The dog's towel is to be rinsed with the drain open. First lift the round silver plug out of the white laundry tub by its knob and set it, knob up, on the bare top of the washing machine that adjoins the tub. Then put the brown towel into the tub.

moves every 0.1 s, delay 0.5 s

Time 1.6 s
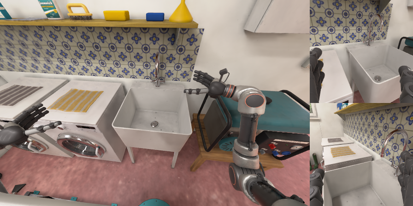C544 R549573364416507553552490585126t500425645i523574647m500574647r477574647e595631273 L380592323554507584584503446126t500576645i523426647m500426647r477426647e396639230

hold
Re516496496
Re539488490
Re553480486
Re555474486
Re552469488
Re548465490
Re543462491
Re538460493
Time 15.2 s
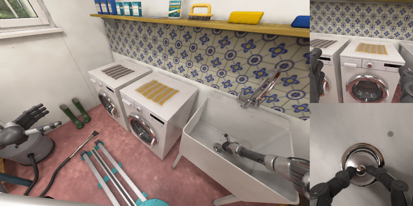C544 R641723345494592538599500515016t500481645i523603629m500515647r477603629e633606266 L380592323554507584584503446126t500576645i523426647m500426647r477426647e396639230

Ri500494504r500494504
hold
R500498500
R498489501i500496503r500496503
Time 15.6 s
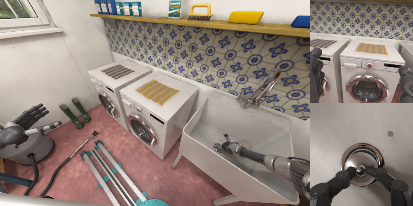C544 R641723345494593538599500515014t500482644i523597634m500514646r477597634e633606266 L380592323554507584584503446126t500576645i523426647m500426647r477426647e396639230

R496479502i500495503r500495503
R494466503500499500500
R492456504i500499500r500499500
R491450505500499500500i500499500r500499500e522469489
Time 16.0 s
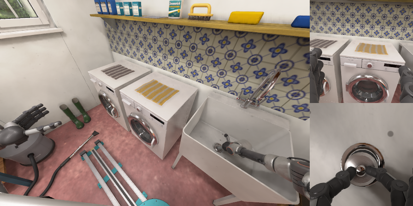C544 R641723345494593538599500515014t500482644i523590639m500514646r477590639e633606266 L380592323554507584584503446126t500576645i523426647m500426647r477426647e396639230

R489448505500498500500i500498501r500498501
R489447505i500496502r500496502
R489447505499498501500
R490447505499498501500
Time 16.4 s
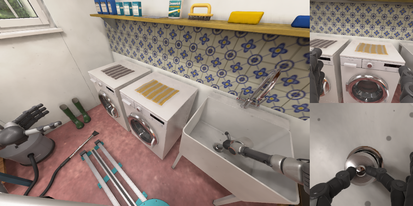C544 R640714346494593537599500516014t500482644i523585642m500514646r477585642e639601262 L380592323554507584584503446126t500576645i523426647m500426647r477426647e396639230

R489447505500498501500i500497501m500477489r500497501
R488447506500498501500
R486448507499498500500e506480499
R483450509499498500500i500498501r500498501e504481502
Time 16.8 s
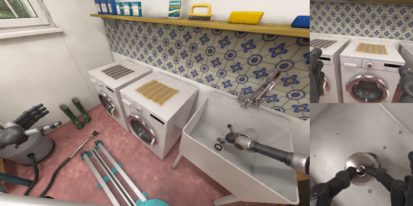C544 R635691348494592538598499518014t500482644i523583643m500514646r477583643e648588257 L380592323554507584584503446126t500576645i523426647m500426647r477426647e396639230

R479451511500497501500
R474454513500497501500
R470458515499497500500
R465464518499497500500
